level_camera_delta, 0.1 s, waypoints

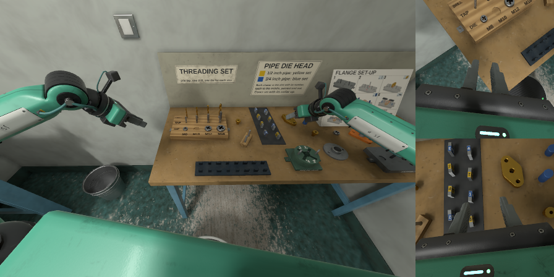R 424 424 538, -7 79 62, 99 0 11, 52. L -248 335 392, 41 81 41, 71 -1 -70, 22. Base. Head 9 47. Camera 1411, 0 73 68, 100 0 0

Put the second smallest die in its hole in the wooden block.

R594500503501510500500 L499501500 B500500500 E497496
